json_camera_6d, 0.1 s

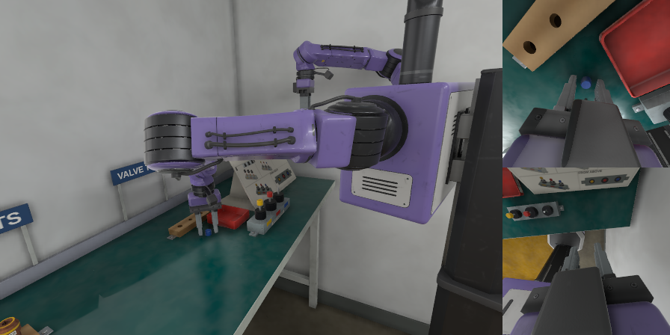R 212 -214 972, 5 96 28, 41 -27 87, 31. L -138 195 791, 5 96 27, 96 -12 24, 37. Base. Camera 419, -5 -96 -27
{"right": {"position": [0.212, -0.214, 0.972], "rotation": [-0.912, -0.070, 0.403, 0.407, -0.271, 0.873], "gripper": 0.031}, "left": {"position": [-0.138, 0.195, 0.791], "rotation": [-0.259, -0.251, 0.932, 0.964, -0.118, 0.236], "gripper": 0.037}, "base": [0.000, 0.000, 0.000]}

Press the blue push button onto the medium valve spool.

{"right": {"position": [0.212, -0.214, 0.972], "rotation": [-0.912, -0.070, 0.403, 0.407, -0.271, 0.872], "gripper": 0.031}, "left": {"position": [-0.138, 0.200, 0.794], "rotation": [-0.259, -0.254, 0.932, 0.964, -0.118, 0.236], "gripper": 0.037}, "base": [0.000, 0.000, 0.000]}
